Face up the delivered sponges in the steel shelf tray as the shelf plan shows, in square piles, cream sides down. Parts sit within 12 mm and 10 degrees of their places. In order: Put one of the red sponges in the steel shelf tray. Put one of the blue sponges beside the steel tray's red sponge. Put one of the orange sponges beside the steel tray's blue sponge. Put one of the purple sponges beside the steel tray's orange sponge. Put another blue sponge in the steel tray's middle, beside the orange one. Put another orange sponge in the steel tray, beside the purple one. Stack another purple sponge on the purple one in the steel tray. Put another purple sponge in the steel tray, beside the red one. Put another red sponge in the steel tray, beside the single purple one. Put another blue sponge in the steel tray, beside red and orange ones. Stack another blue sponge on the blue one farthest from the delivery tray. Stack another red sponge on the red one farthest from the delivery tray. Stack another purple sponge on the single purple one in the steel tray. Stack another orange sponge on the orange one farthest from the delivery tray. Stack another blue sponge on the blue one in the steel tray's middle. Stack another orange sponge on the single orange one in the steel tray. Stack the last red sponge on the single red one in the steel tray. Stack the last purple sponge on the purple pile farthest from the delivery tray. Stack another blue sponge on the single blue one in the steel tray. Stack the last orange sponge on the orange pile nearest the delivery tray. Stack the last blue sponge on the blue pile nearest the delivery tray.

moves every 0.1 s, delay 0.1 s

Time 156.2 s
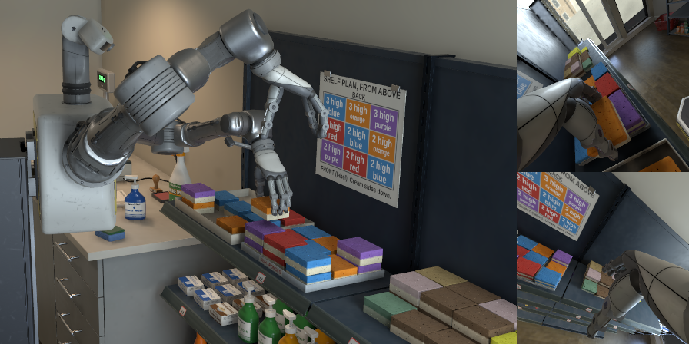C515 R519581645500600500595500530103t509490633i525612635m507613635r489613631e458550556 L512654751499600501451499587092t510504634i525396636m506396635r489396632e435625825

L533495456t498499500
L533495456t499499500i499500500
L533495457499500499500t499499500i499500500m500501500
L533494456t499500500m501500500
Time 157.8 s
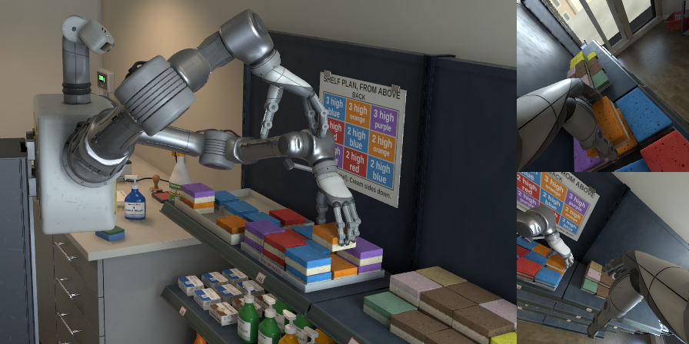C515 R519581645500600500595500530103t509490633i525612635m507613635r489613631e458550556 L549656701500600500451500587094t509505634i524395636m507396635r489395631e473623780

L499504501499499500500
L499510502499499501500
L499516502499499501500t499500500
L499521501
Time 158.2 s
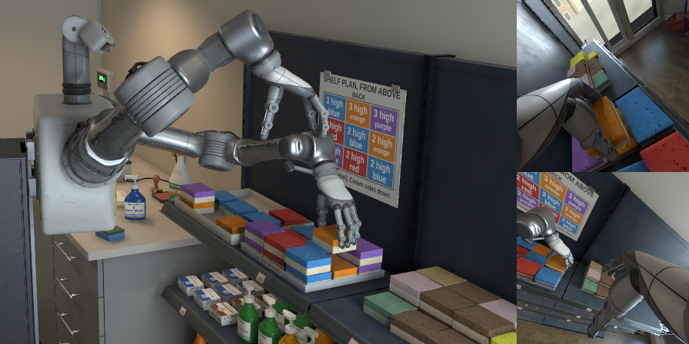C515 R519581644500600500595500530103t509490633i525612635m507613635r489613631e458550556 L549658701499600499451500587094t509505634i524395636m507396635r489395631e473624780

L499522501
L499517501m500501500
L498511500m500501500
L498506500t500501500m500499500
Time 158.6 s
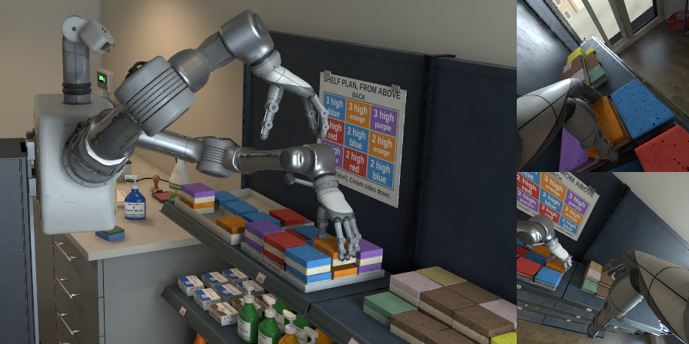C515 R519581644500600500595500530103t509490633i525612635m507613635r489613631e458550556 L550666701499600499450500587095t509506634i524395636m507396635r489395631e472628779

L498502501i500499500r500499500
Lt500501500i500498500m500498500r500498500
Lt500501500i500498500r500498500
L499498500t500503499i500497500m500497500r500496500
